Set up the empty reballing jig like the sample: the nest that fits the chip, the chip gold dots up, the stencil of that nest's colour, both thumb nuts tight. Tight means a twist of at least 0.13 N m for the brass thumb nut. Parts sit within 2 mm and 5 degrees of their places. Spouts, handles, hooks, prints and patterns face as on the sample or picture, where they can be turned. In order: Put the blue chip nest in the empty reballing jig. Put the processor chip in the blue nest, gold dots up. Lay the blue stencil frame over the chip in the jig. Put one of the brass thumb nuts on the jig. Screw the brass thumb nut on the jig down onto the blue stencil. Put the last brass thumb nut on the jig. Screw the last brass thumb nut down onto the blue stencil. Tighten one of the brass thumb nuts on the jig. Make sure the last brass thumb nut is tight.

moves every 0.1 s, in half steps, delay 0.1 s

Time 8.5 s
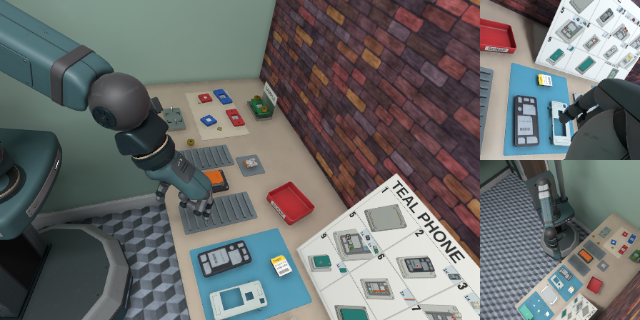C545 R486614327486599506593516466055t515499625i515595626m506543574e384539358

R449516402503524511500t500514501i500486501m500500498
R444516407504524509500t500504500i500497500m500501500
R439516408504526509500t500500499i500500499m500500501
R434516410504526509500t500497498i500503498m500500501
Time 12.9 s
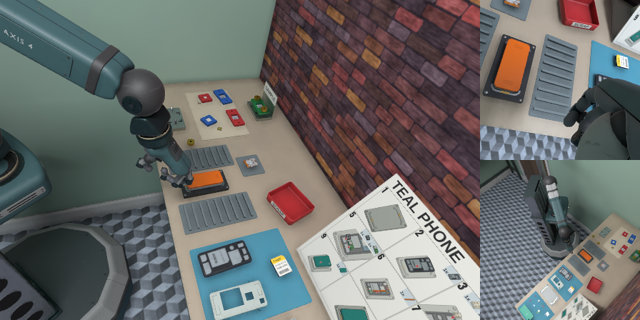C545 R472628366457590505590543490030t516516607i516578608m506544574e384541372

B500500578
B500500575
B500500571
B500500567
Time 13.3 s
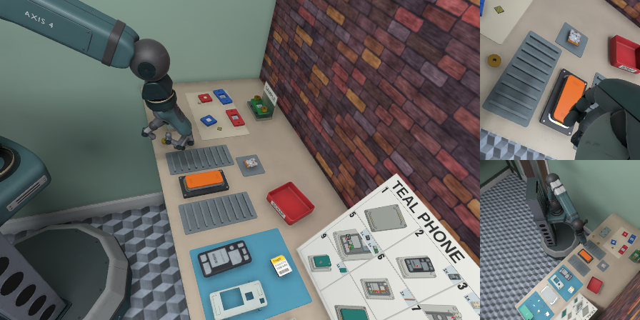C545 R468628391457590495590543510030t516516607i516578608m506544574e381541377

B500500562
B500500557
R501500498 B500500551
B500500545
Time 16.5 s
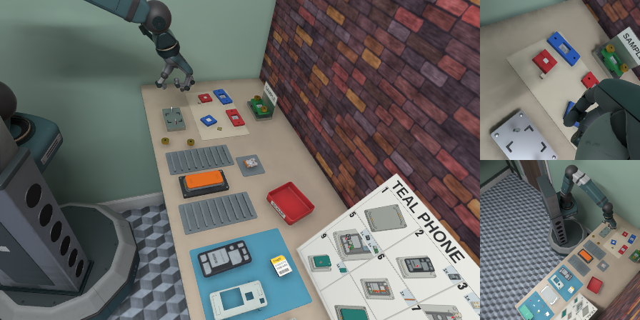C545 R469634451478596480583529547030t516516607i516578608m506544574e382542414

R554528500500486478500
R553528502498484477500
R555530503498484477500
R553530502498486477500
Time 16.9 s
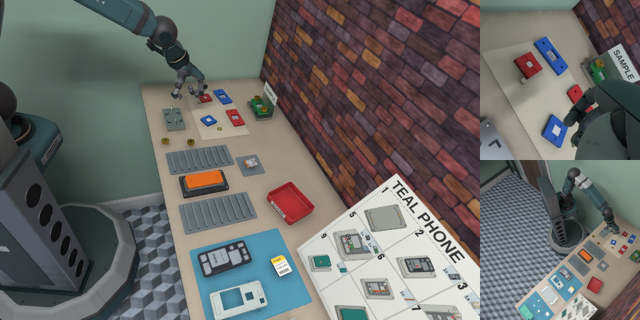C545 R481641451496598479581516557030t516516607i516578608m506544574e388544416

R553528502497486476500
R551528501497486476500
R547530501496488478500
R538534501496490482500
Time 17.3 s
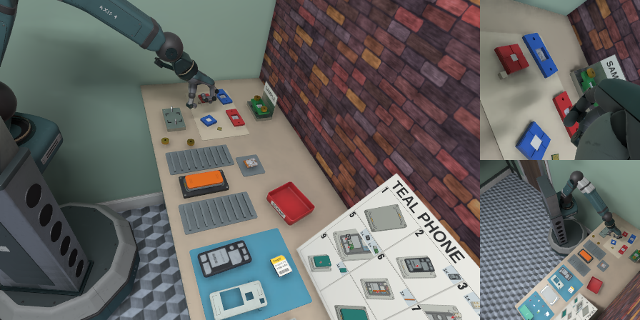C545 R493647452515596477576504565030t516516607i516578608m506544574e395547418

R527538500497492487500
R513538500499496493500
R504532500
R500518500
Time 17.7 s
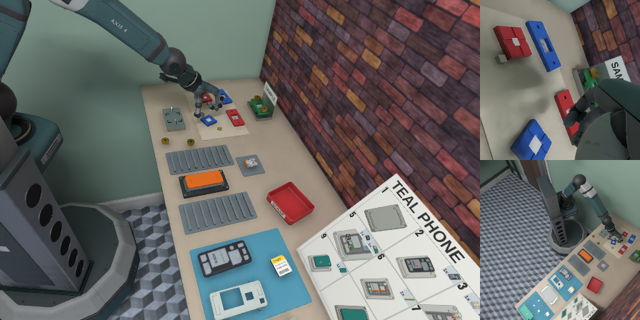C545 R497655452521595476574500567030t516516607i516578608m506544574e401550419

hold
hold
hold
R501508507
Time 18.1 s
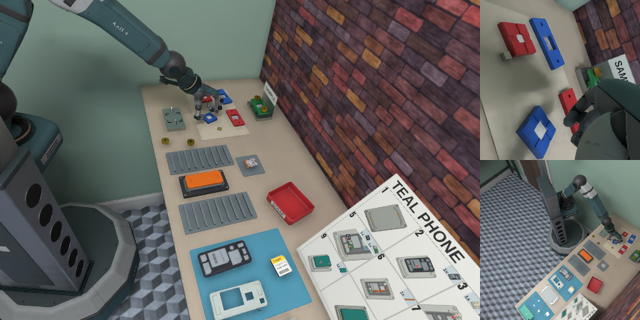C545 R497655452521595476574500567030t516516607i516578608m506544574e401550419

R501516512502500501500
R501522512
R502522510
R502520505
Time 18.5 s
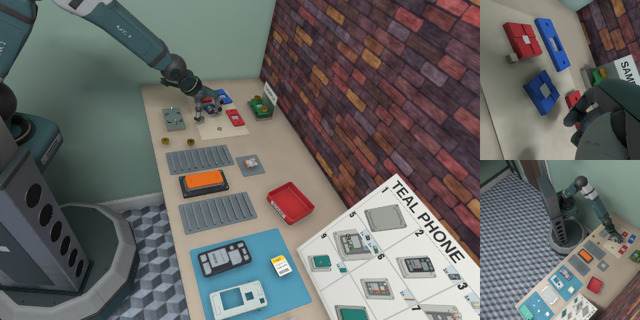C545 R497660454521595477574500567030t516516607i516578608m506544574e403552421

R499516502
R498510499
hold
hold
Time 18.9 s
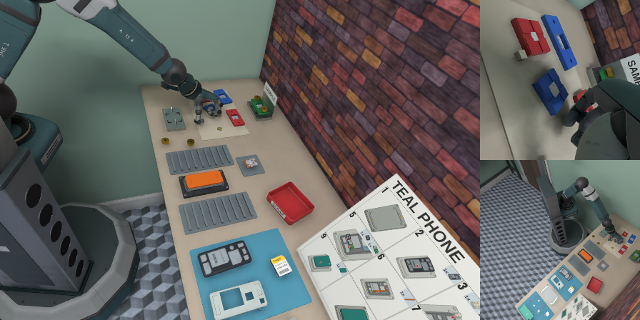C545 R497662454521595477574500567030t516516607i516578608m506544574e405553421

Rt501504500i501495500
Rt501505500
Ri501495500
Rt500504500i500495500
Rt500503499i500495500
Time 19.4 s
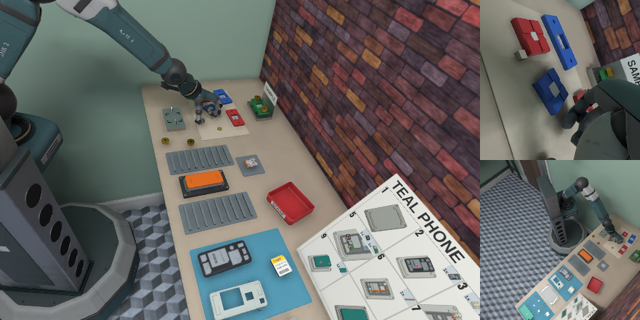C545 R497662454521595477574500567023t517520607i517573608m506544574e405553421

Ri500495500
Rt500502500i500495500
Rt501503500i501495500
Rt501503500i501495500
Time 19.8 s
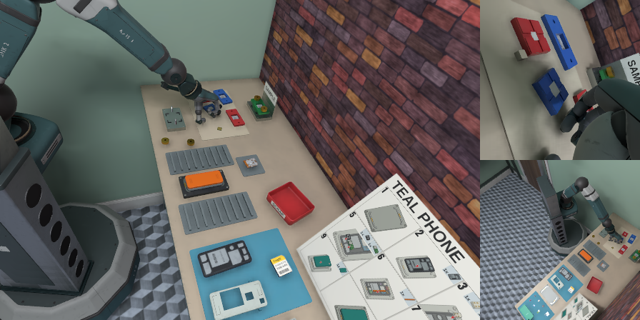C545 R497662454521595477574500567017t517523606i517567608m506544574e405553421

Rt501504500i501495500
Ri500495500
Rt500503500i500495500
Rt500503500i500495500
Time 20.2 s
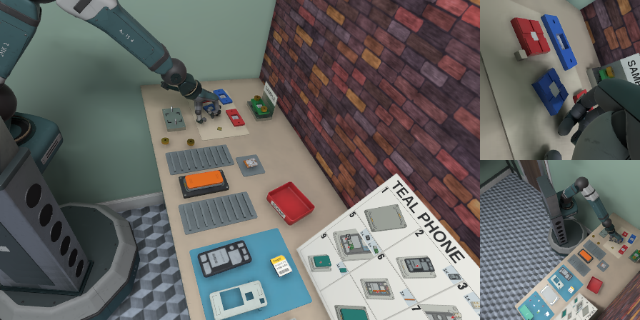C545 R497662454521595477574500567010t518527607i518562608m506543574e405553421

Rt500504500i501495500
Rt500504500i501495500
Rt500504500i501495500
Rt500504500i500495500
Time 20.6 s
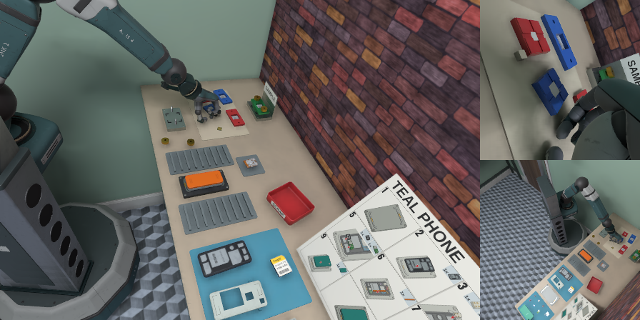C545 R497662454521595477574500567003t518532607i519557608m506543574e405553421

Rt500504500i500495500
Rt500504500
Rt500503500
Rt500503500
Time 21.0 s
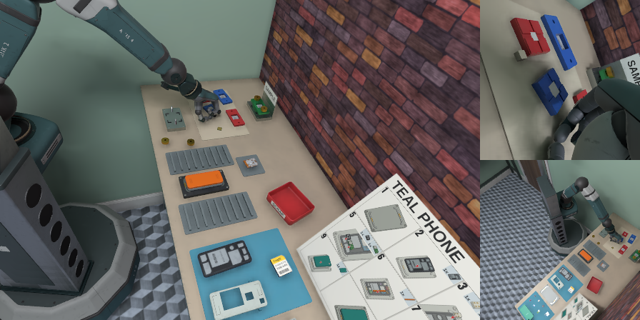C545 R497662454521595477574500567000t518536607i519553608m506543574e405553421

Rt500504500
Rt500505500
Rt500502499
Rt500502498i500497498m500500499
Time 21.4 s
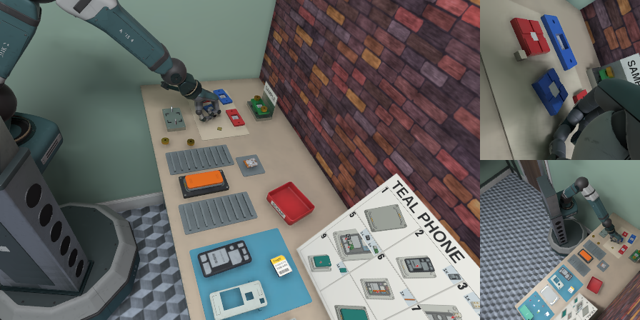C545 R497662454521595477574500567000t517540606i519552608m506543574e405553421

R500500500t501503498i501495498m500500498
R500494500t500501498i500498498m500500499
R500484500t500497500i499504500m500500501
R501476503t500493500i499509500
R500472504502500501500t500495500i499507500
R501476512504502502500t500492500i499509500
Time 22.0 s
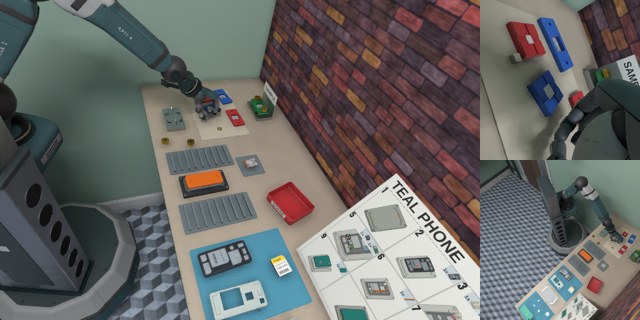C545 R497658455521595477574500567000t517536606i519557607m506543574e402552421

R503484521504502505500
R503492529504502505500t500493500i499507500
R502498532504502505500t500494500i499506500
R501502530504504505500t499494501i499506500
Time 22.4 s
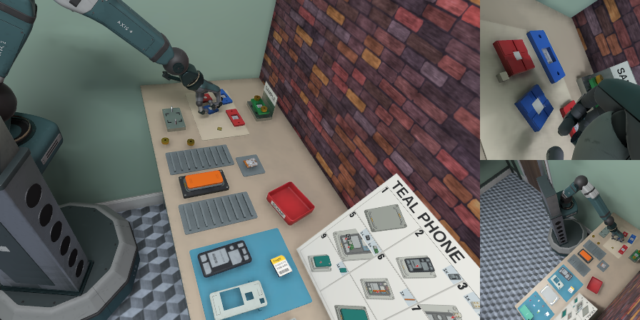C545 R498655459518596480575500566010t517529606i518565607m506543574e403552422

R502502528505504503500t499494500i499506500
R501500525505502503500t499495500i499505500
R502500523503502504500t499495500i499505500
R502500519503502504500t499495500i499505500
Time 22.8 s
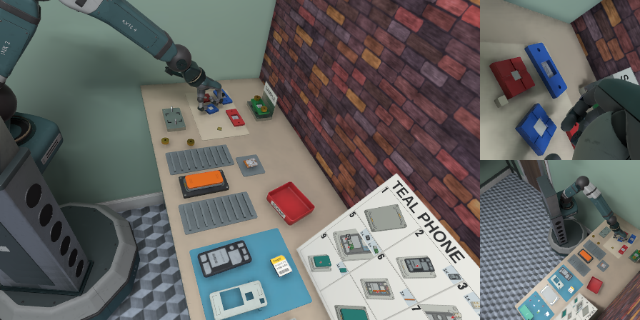C545 R498656465515597483577500564021t516522606i517572608m506543574e404553424

R501502516504502502500t499494501i499505500
R500500513t500496501
R501500512502500501500i500502500
hold
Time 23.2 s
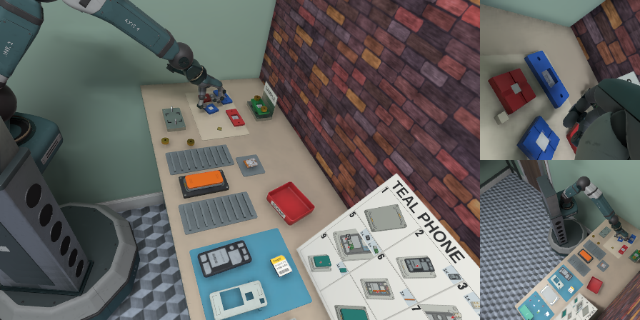C545 R498656468513598484577500564029t516516607i516577608m506543574e405554425

hold
hold
R500514500502502501500
R500528500
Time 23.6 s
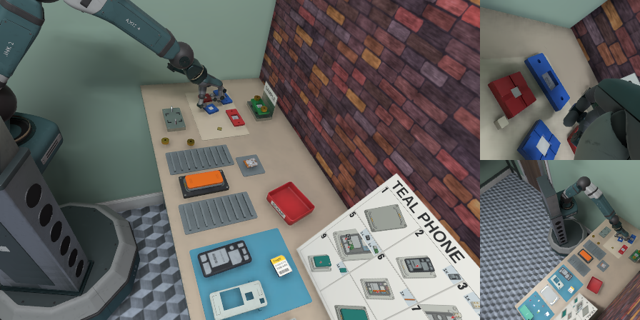C545 R498656469513598485577500563030t516516607i516578608m506543574e405555426

R500532500
R500524500
R500514500
hold
